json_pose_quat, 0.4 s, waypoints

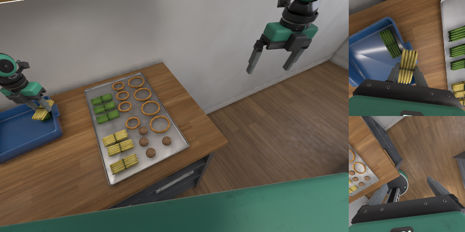R 489 -351 296, 0 0 -100, 0 -100 0, 110. L 609 465 96, 0 -1 -100, -13 -99 1, 39. Base. Camera 129 -10 585, 60 -8 -80, -14 -99 0
{"right": {"position": [0.489, -0.351, 0.296], "rotation": [0.000, -1.000, 0.000, 0.001], "gripper": 0.110}, "left": {"position": [0.609, 0.465, 0.096], "rotation": [0.003, 0.998, -0.067, -0.001], "gripper": 0.039}, "base": [0.000, 0.000, 0.000]}

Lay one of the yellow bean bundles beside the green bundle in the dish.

{"right": {"position": [0.489, -0.351, 0.297]}, "left": {"position": [0.636, 0.561, 0.087], "rotation": [-0.001, 0.989, 0.151, -0.001], "gripper": 0.037}}
